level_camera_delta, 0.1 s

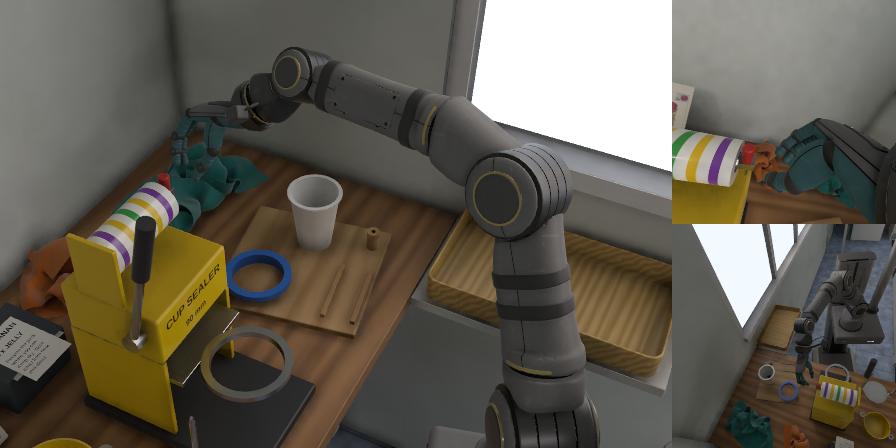R -181 727 921, -40 86 -30, -69 -7 72, 23, tips 13 21 105, 18 57 106, 3 57 105. Base. Camera 1063, 1 67 74, 100 -2 0

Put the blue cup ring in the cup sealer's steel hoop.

R526556519497513501499t500501500i500501500m500500500 B500500500
